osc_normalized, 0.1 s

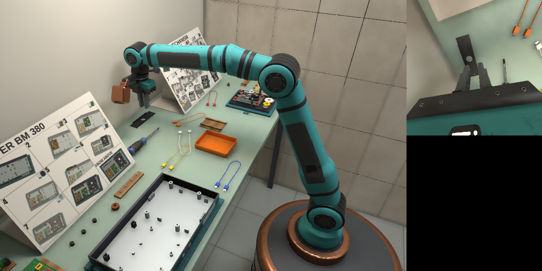R 771 405 932, 0 0 -100, -92 -39 0, 19. Base. Camera -303 898 1613, 64 -49 -59, -60 -80 0

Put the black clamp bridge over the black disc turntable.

[0.000, 0.001, -0.030, 0.001, 0.000, 0.004, 0.66, 0.000, 0.000, 0.000]
